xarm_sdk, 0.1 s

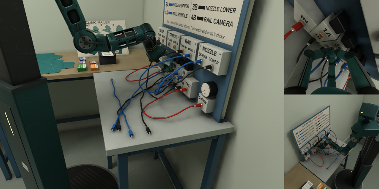R 501 -280 119, 48 -53 -70, -40 -84 36, 0, tips 0 -11 150, 0 0 145, -10 6 151. Base. Camera -360 -697 444, 73 50 -46, 57 -82 2
arm.set_servo_cartesian([501.3, -280.3, 118.6, 152.5, -38.1, -7.8])
arm.set_gripper_position(0)
arm.move_thumb(0.0, -10.9, 149.9)
arm.move_index(-0.5, -0.3, 144.8)
arm.move_middle(-10.1, 5.8, 151.0)
base.move(0.0, 0.0, 0.0)

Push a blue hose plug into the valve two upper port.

arm.set_servo_cartesian([507.9, -285.5, 119.8, 152.0, -38.7, -7.5])
arm.set_gripper_position(186)
arm.move_thumb(0.0, 17.0, 129.9)
arm.move_index(-23.3, -13.2, 121.0)
arm.move_middle(25.9, -15.2, 117.0)
base.move(0.1, 0.0, 0.0)
